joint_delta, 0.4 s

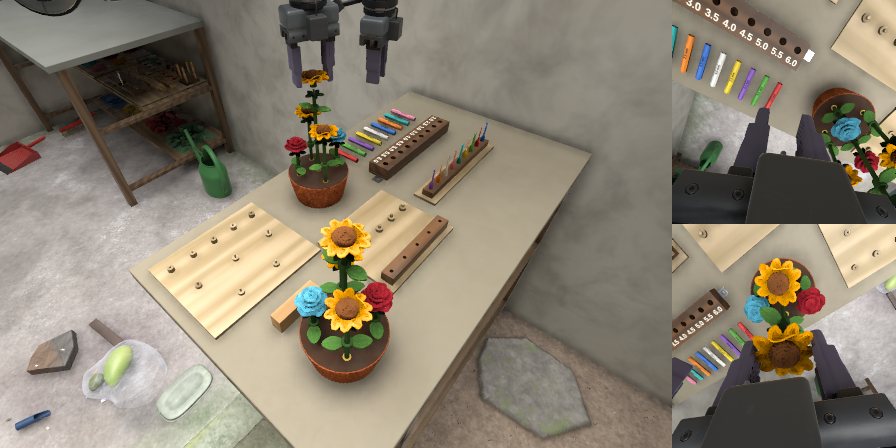R joints -1 20 -87 116 -7 -96 89, 40 29 296, 0 0 -100, 11 -99 0, 53. L joints 3 53 -113 125 44 -68 111, -19 189 252, 0 1 -100, 75 -66 0, 30. Torso joints 782. Base. Camera 723 -150 601, -67 22 -71, 32 95 -2

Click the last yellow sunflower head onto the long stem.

R503500498476501526501490 B500500500
